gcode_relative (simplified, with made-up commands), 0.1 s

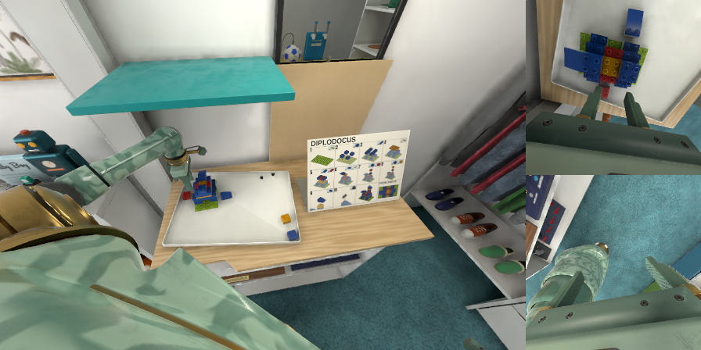R 246 -329 -4, 0 0 -100, 0 -100 0, 110. L 350 523 115, 1 -1 -100, -73 -68 0, 40. Base. Head 31 47. Camera 111 41 646, 58 35 -73, 51 -86 0

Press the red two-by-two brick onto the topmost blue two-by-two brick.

T2 G91 G1 X-4.9 Y11.2 Z-14.8
